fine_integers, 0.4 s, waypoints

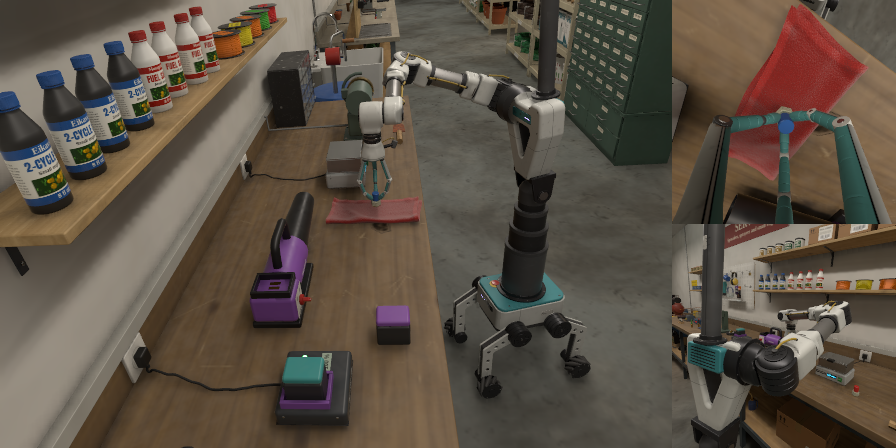R 606 9 70, 0 -1 -100, 26 96 -1, 16, tips 0 -11 197, 13 8 199, -14 9 199. Base. Camera 926 1407 861, -10 -84 -53, -98 18 -10
60600,880,6953,-4170,-31115,128,1610,0,-1148,19717,1277,842,19893,-1407,875,19855,0,0,0

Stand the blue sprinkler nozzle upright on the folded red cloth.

60642,959,4632,-4169,-31207,49,5404,0,2053,18317,-3622,-1759,16793,3497,-1733,16854,5,0,-1
